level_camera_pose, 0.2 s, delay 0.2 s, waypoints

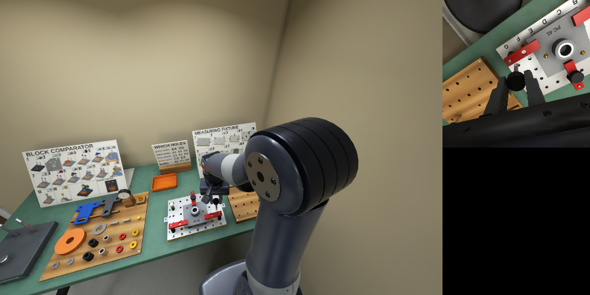R -22 569 360, 2 100 0, -100 2 1, 27. Base. Camera 706, 0 61 79, 100 0 0
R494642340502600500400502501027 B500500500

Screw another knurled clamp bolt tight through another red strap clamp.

R489645336501600500404501471000 B501500500
